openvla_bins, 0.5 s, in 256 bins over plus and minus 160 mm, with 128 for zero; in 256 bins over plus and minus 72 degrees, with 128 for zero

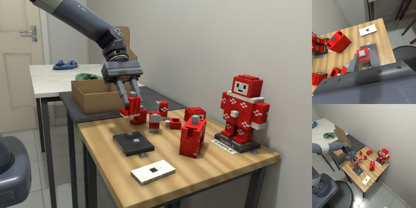R -68 -11 655, 35 89 -30, -83 14 -54, 31. Base. Camera 321, 6 -95 -30

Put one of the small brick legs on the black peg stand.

123 133 124 128 133 130 3 128 128 128
